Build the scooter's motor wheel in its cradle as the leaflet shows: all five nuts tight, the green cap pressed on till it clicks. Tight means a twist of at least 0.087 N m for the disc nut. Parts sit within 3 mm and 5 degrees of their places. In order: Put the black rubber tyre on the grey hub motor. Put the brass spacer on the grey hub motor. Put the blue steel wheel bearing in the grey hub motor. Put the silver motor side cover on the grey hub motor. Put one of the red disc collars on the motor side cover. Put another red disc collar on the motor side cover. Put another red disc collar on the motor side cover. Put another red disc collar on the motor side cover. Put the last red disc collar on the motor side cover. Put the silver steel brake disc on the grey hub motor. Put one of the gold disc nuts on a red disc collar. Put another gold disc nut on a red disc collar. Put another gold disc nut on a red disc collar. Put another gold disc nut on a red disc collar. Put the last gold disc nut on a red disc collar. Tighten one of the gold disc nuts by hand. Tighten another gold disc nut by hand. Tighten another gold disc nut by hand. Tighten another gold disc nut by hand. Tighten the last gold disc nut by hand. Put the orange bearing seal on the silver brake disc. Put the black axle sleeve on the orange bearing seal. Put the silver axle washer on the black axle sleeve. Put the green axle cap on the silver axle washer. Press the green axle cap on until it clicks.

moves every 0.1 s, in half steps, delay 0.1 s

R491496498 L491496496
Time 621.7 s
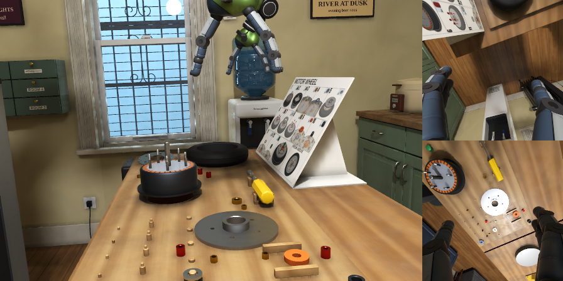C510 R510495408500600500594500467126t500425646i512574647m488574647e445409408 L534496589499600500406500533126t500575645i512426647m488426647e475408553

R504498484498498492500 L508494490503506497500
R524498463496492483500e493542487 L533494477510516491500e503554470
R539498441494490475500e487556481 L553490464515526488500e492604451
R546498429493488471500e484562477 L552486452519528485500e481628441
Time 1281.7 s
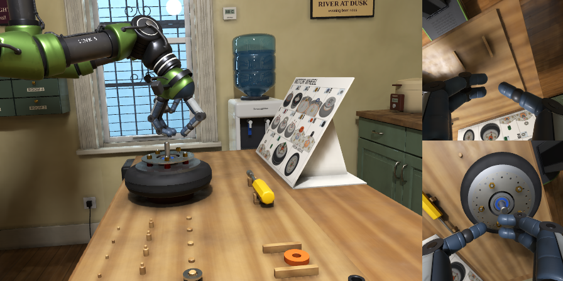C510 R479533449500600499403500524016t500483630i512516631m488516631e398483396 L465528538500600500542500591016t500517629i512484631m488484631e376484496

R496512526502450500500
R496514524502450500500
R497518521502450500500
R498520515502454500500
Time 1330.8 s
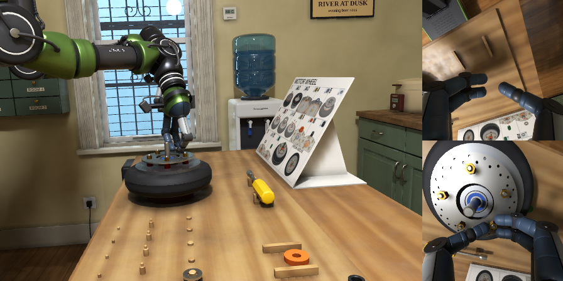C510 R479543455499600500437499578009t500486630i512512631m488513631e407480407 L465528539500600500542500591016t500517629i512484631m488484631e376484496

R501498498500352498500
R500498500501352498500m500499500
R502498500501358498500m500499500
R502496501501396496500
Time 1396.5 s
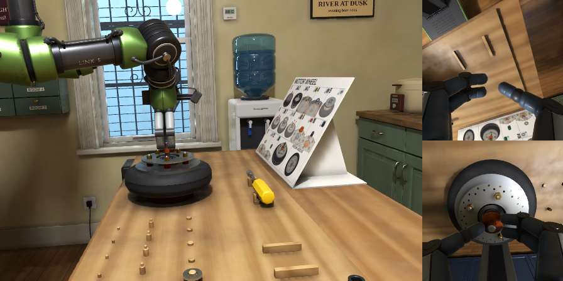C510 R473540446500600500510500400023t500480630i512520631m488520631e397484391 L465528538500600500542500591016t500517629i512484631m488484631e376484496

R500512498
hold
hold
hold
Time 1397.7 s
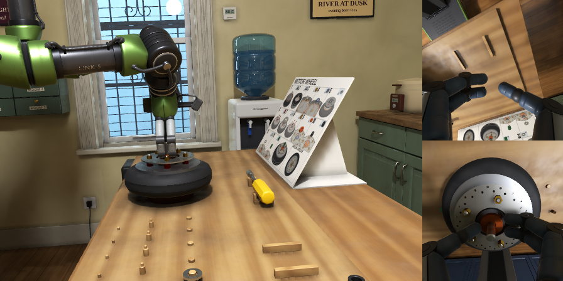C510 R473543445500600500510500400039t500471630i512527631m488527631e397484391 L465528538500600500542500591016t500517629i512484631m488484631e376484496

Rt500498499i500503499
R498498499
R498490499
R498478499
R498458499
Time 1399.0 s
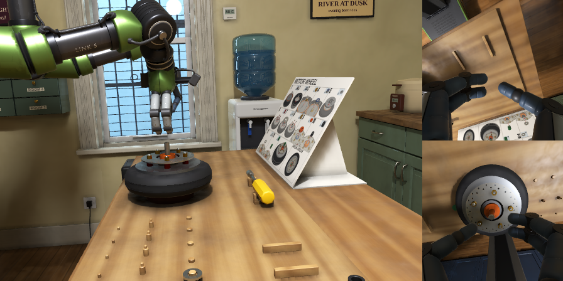C510 R473529445501600500499500400044t500469629i512530630m488530631e395484390 L465528538500600500542500591016t500517629i512484631m488484631e376484496

hold
R498498499
Re504514501 Le504514501
R498496499e505526503 L498496499e507526502
Re507538504 Le509538502
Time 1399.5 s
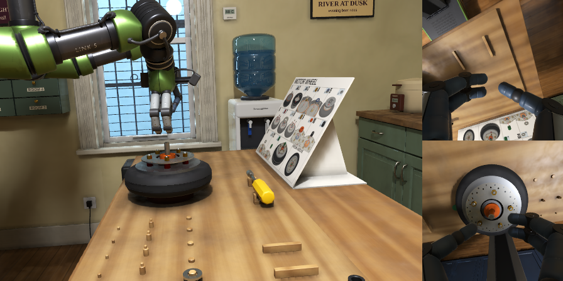C510 R473529445500600500499500400044t500469629i512530630m488530631e395485390 L465528538500600500542500591016t500517629i512484631m488484631e376486496

Re509542504 Le511544503
Re512546505 Le514546505
Re512546505 Le514548505
R498500500e512544507 L498500499e514546505
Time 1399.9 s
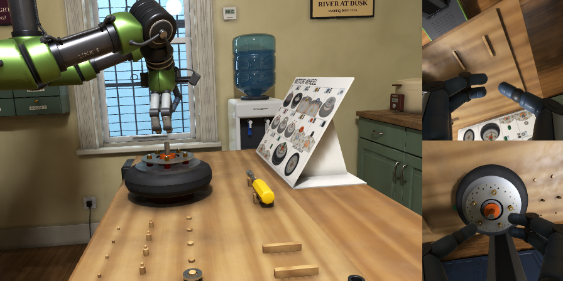C510 R473529445501600500499500400044t500469629i512530630m488530631e397493391 L465528538500600500542500591016t500517629i512484631m488484631e378493496

Re512538505 Le514540505
Re510530506 Le511532503
R498500499
hold
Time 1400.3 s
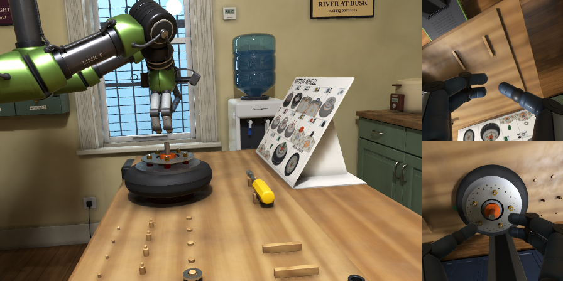C510 R473529445501600500499500400044t500469629i512530630m488530631e398498392 L465528538500600500542500591016t500517629i512484631m488484631e379499497

hold
hold
R519506470500510500500t500505500i500495500m500495500
R541510440500522500500
R562516412500532500500t500505500i500495500m500495500
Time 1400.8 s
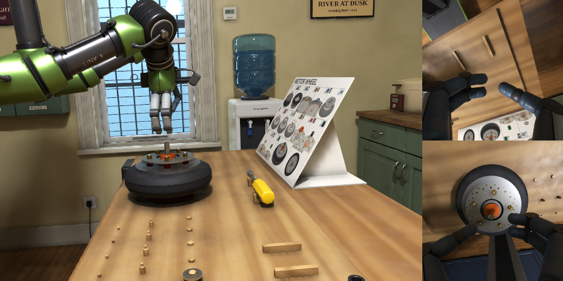C510 R474529444500600500497500400040t500471629i512528630m488528631e398498391 L465528538500600500542500591016t500517629i512484631m488484631e379499497

R573518397500538500500t500502499i500498499m500498499
R577520390500540500500t500507497i500495498m500494498
R579520387500540500500t500502499i500498499m500498499
R579520387500540500500t500505499i500496500m500496499
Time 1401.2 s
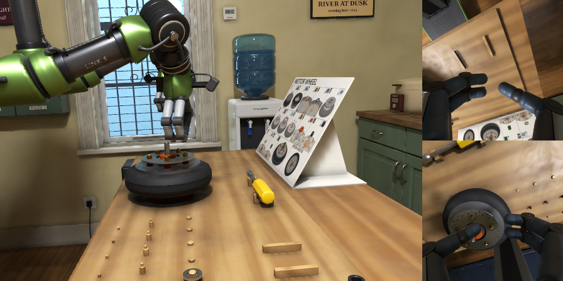C510 R486533427500600501476501403029t500477627i512523629m488523630e401498389 L465528538500600500542500591016t500517629i512484631m488484631e380499497

R579522387498540500500t500497502i500501501m500502501
R579522389498540499500
R579522389498540499500i500502501
R579522389500540498500
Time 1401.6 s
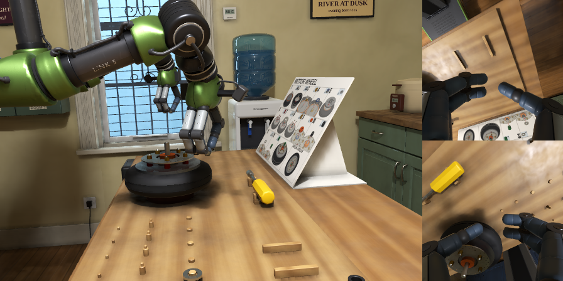C510 R499536409499600501455500411030t500476629i512523630m488523630e408497387 L465528538500600500542500591016t500517629i512484631m488484631e379499497

R579522387500540498500
R579524387500540498500
R579524389498540499500
R579524389498540500500 L498500500
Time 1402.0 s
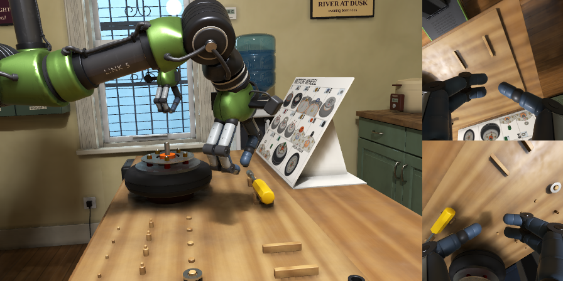C510 R513540391500600501436501423032t500475629i512524630m488524630e417494383 L465528538500600500542500591016t500517629i512484631m488484631e379499497

R579524389498540500500
R577526390498540499500
R577528390498540499500
R576530392500540498500
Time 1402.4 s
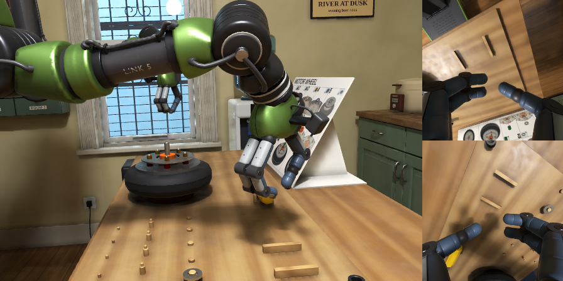C510 R526545373499600501420500440032t500475629i512524630m488524630e429489377 L465528538500600500542500591016t500517629i512484631m488484631e379499497

R574530395500540498500
R565530407500536498500
R555528422498530499500
R540526447498522499500
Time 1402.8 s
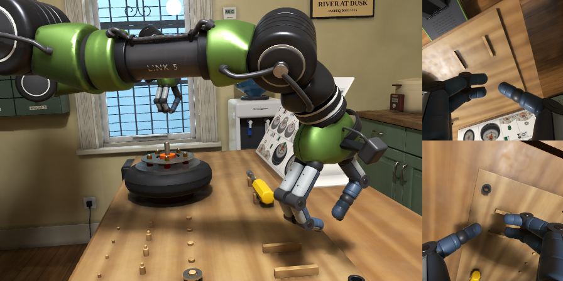C510 R538550356499600501409500458032t500475629i512524630m488524630e441480370 L465528538500600500542500591016t500517629i512484631m488484631e379499497

R526522465498516499500
R512514482
hold
hold
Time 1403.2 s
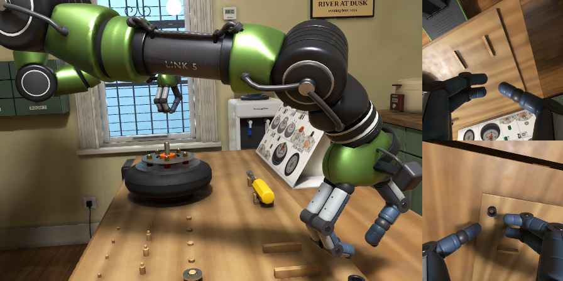C510 R542554350499600500406499466032t500475629i512524630m488524630e446476368 L465528538500600500542500591016t500517629i512484631m488484631e379499497

hold
hold
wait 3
R497496503
hold
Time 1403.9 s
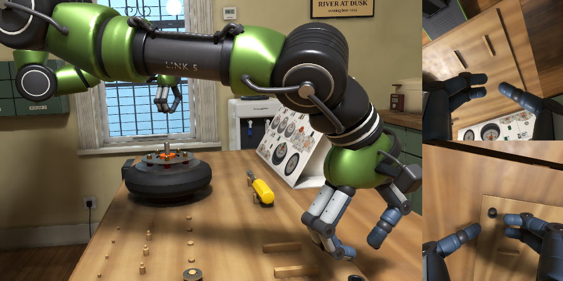C510 R543554350500600500406500467032t500475629i512524630m488524630e446476368 L465528538500600500542500591016t500517629i512484631m488484631e379499497

hold
hold
hold
R498518500
R498536500
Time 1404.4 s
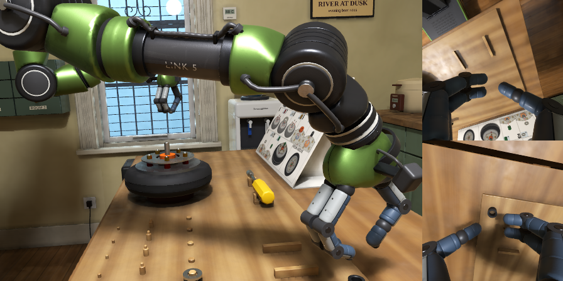C510 R543554350500600500406500466032t500475629i512524630m488524630e446476368 L465528538500600500542500591016t500517629i512484631m488484631e379499497

R498548500
R498544500
R498536500
R496524501
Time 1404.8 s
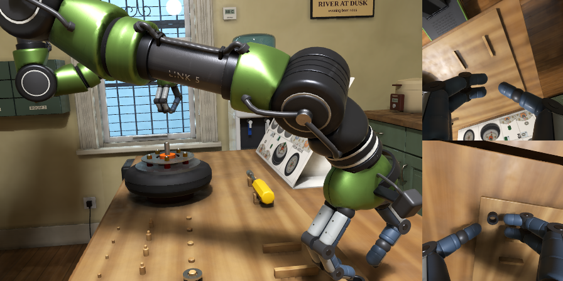C510 R543562350499600500406499466032t500475629i512524630m488524630e450472367 L465528538500600500542500591016t500517629i512484631m488484631e379499497

R496514501
hold
hold
hold
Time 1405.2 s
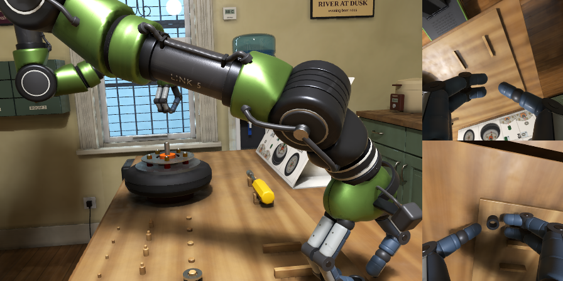C510 R543564350500600500406500466032t500475629i512524630m488524630e451471367 L465528538500600500542500591016t500517629i512484631m488484631e379499497

hold
Rt500505500i500495500m500495500
hold
Rt500505500i500495500m500495500
Rt500505500i500495500m500495500
Rt500505500i500495500m500495500
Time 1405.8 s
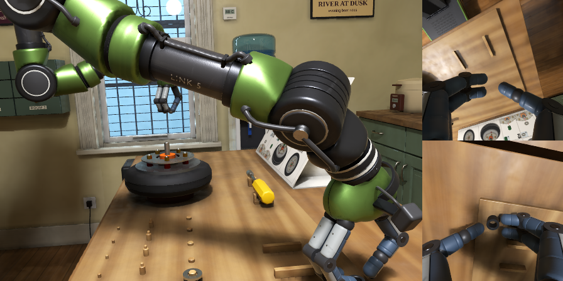C510 R543564350500600500406500466021t500480629i512519630m488519630e451471367 L465528538500600500542500591016t500517629i512484631m488484631e379499497

Rt500505500i500495500m500495500
Rt500505500i500495500m500495500
Rt500505500i500495500m500495500
Rt500505500i500495500m500495500
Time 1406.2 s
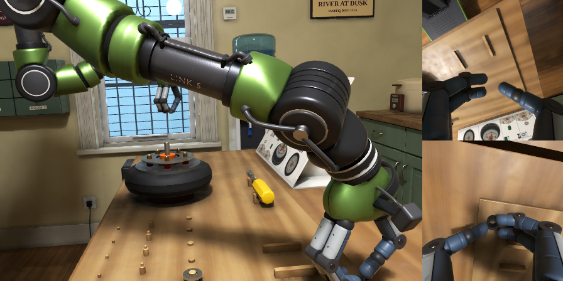C510 R543564350500600500406500466009t500486629i512513631m488513631e451471367 L465528538500600500542500591016t500517629i512484631m488484631e379499497

Rt500501500i500499500m500499500
Rt500501498i500499498m500499498
Rt500502498
Rt500503499i500497499m500497499
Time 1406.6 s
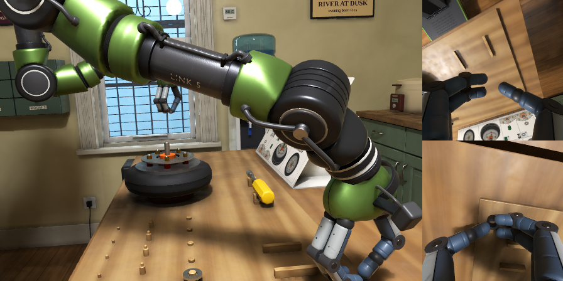C510 R543564350500600500406500466007t500488629i512512630m488512630e451471367 L465528538500600500542500591016t500517629i512484631m488484631e379499497

hold
hold
hold
hold
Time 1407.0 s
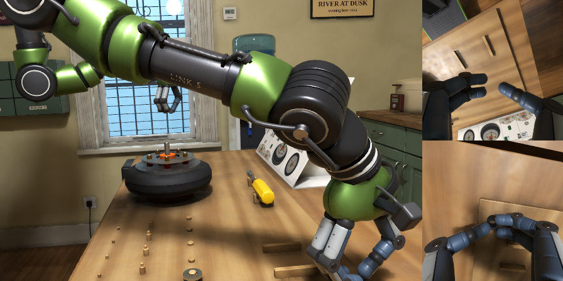C510 R543564350500600500406500466007t500488629i512512631m488512631e451471367 L465528538500600500542500591016t500517629i512484631m488484631e379499497

R496486501
R495472505
R483456523500496498500
R466446546500492498500
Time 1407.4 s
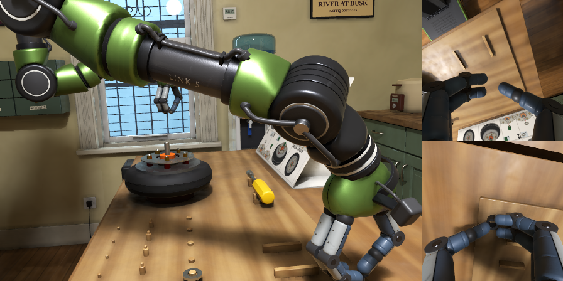C510 R542561351500600500406500466007t500488630i512511631m488512631e448474368 L465528538500600500542500591016t500517629i512484631m488484631e379499497

R443442574500486500500
R427442593500484500500
R420446607500482500500
R416450610500480500500
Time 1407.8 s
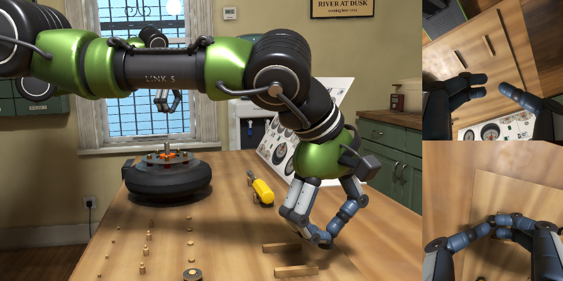C510 R533552364501600500409501459007t500488630i512511631m488511631e432487376 L465528538500600500542500591016t500517629i512484631m488484631e379499497

R415452614500480502500
R415454614500480502500
R415456614500480502500
R414458615502480501500
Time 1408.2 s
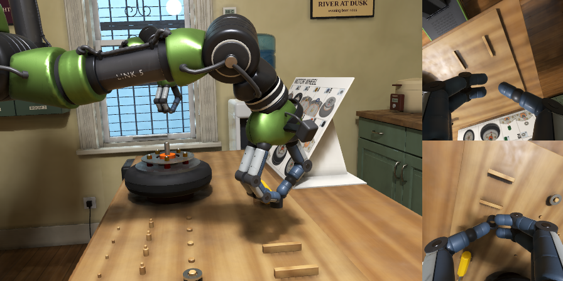C510 R519544383501600499414500449007t500488630i512511631m488511631e418494383 L465528538500600500542500591016t500517629i512484631m488484631e379499497

R414460615502480501500
R414460615502480501500
R415462614500480502500
R414464615500480502500
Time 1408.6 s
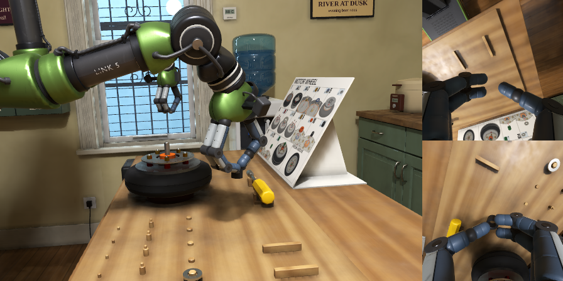C510 R506538401500600500420500439007t500488630i512511631m488511631e406497387 L465528538500600500542500591016t500517629i512484631m488484631e379499497

R414464615500482500500
R414466615502480500500
R414466615502480500500
R414470615502480501500
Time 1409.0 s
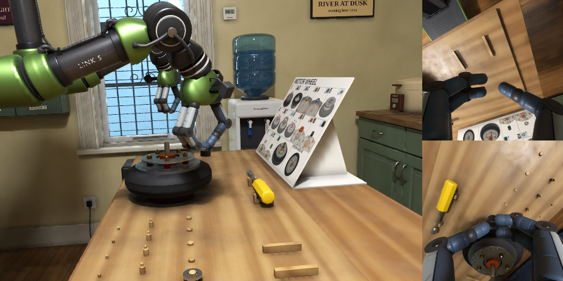C510 R492532420501600500428500431007t500488630i512511631m488511631e397498389 L465528538500600500542500591016t500517629i512484631m488484631e379499497

R414472615500482502500
R416476610500482502500
R426482597500484502500
R438490580502486501500
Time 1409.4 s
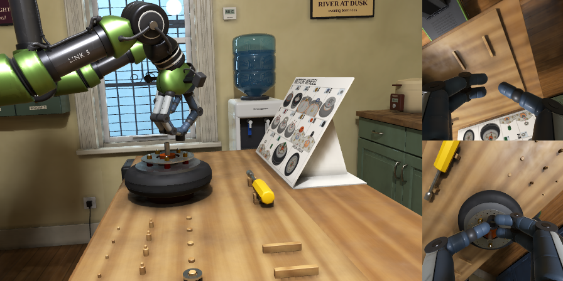C510 R479529438500600499435500424007t500488630i512511631m488511631e393499389 L465528538500600500542500591016t500517629i512484631m488484631e380499497

R457502556502490501500
R471510534
R485512516
hold
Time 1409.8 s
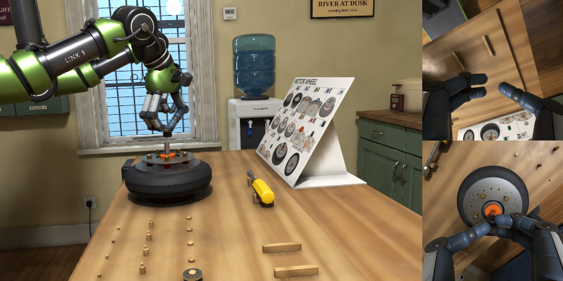C510 R473529446500600500438500421007t500488630i512511631m488511631e392499389 L465528538500600500542500591016t500517629i512484631m488484631e380499497

hold
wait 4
R497500497
hold
Rt500504497i500498499m500498499
